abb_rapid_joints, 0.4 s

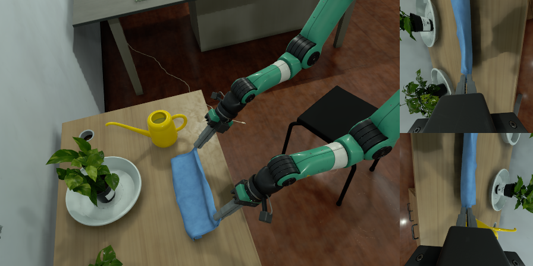R joints -20 28 65 -11 -51 -67, 546 -38 837, 67 9 -74, 74 -3 67, 3. L joints 4 21 75 4 -52 -95, 547 226 838, 70 0 -71, -71 0 -70, 3. Torso joints 294. Base. Camera 597 574 1681, -6 -61 -79, -97 23 -10
T_ROB_R: MoveAbsJ [-19.9,27.8,65.1,-10.5,-51.3,-67.1], vmax, fine, tool0;
T_ROB_R: g_MoveTo 2.8;
T_ROB_L: MoveAbsJ [4.0,21.1,74.9,3.6,-51.5,-95.2], vmax, fine, tool0;
T_ROB_L: g_MoveTo 3.0;
Set_torso [294.2];
Set_base [0.0,0.0,0.0];

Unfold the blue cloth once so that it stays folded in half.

T_ROB_R: MoveAbsJ [-21.3,23.9,64.3,-10.5,-51.3,-65.3], vmax, fine, tool0;
T_ROB_R: g_MoveTo 5.4;
T_ROB_L: MoveAbsJ [4.2,17.0,74.1,3.4,-51.1,-95.6], vmax, fine, tool0;
T_ROB_L: g_MoveTo 0.3;
Set_base [0.0,0.2,0.0];
